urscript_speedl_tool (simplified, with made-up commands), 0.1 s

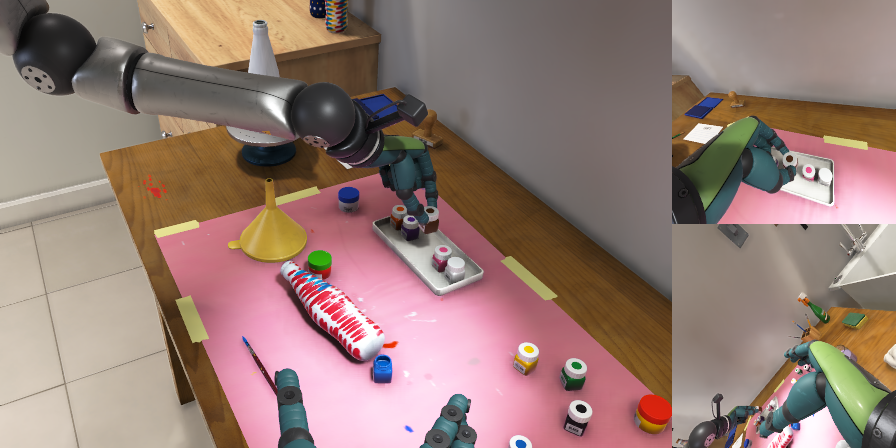R 24 366 284, 16 4 99, 98 8 -16, 96, tips 15 -12 123, 21 106 124, 4 106 125, -13 107 122, -28 104 102. L 123 525 727, 40 89 -20, -46 1 -89, 8, tips 15 -30 124, 16 -62 125, 6 -45 63, -10 -41 57, -22 -41 51. Camera 611, 0 60 80, 100 0 0

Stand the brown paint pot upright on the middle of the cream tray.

right: speedl(in_tool([0.000, 0.000, 0.000, 0.00, 0.00, 0.00]), a=5)
right: rq_move(0)
right: set_thumb([0.000, 0.000, 0.000])
right: set_index([0.000, 0.000, 0.000])
right: set_middle([0.000, 0.000, 0.000])
right: set_ring([0.000, 0.000, 0.000])
right: set_little([0.000, 0.000, 0.000])
left: speedl(in_tool([-0.039, -0.022, 0.012, 0.02, -0.02, -0.07]), a=5)
left: rq_move(255)
left: set_thumb([0.000, 0.000, 0.000])
left: set_index([0.000, 0.000, 0.000])
left: set_middle([0.000, 0.000, 0.000])
left: set_ring([-0.003, -0.012, -0.006])
left: set_little([0.000, 0.000, 0.000])
